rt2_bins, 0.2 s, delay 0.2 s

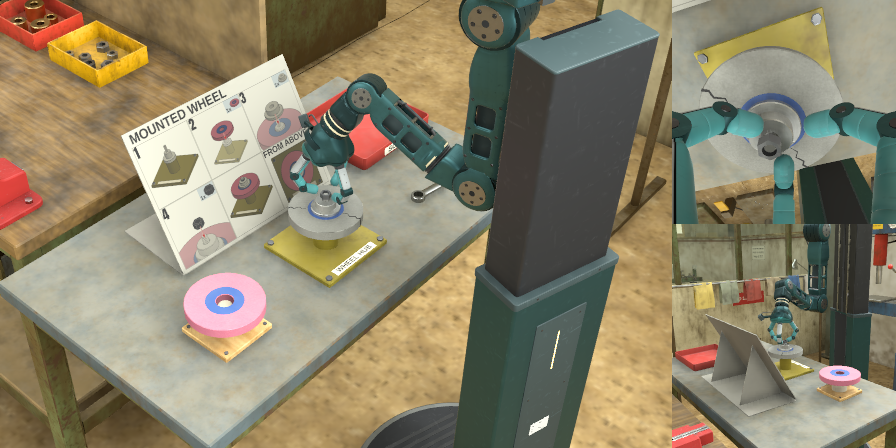R 323 170 127, 0 0 -100, -51 -86 0, 39, tips 0 -28 136, 23 13 136, -25 14 137. Base. Camera -1025 1017 1392, 64 -41 -65, -53 -85 1

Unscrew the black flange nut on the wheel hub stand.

0 123 141 128 128 128 128 191 128 128 128 128 128 128 128 128 128 128 128 128
